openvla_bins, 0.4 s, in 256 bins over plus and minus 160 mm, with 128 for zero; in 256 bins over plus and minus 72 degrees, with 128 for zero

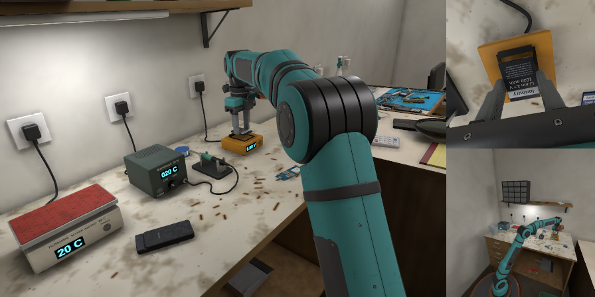R 66 -72 992, 7 91 41, 69 -34 64, 45. Camera 424, -8 -91 -41

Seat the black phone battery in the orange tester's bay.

128 131 130 128 128 128 94
